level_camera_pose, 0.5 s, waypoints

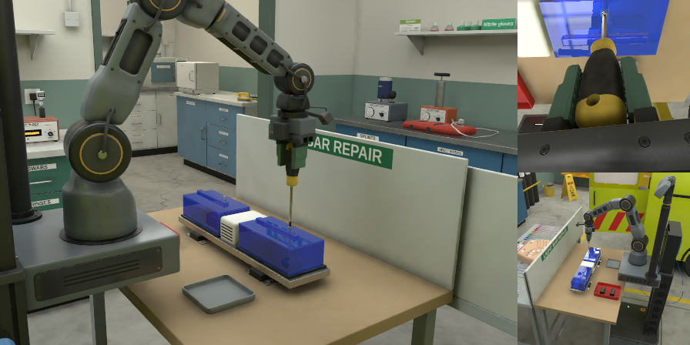R 79 246 1136, 0 100 1, 70 0 -72, 33. Base. Camera 513, 0 23 97, 100 -2 0
R520561534500600501570500428033 B500500500

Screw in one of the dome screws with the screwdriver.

R520562534500600500460501408016
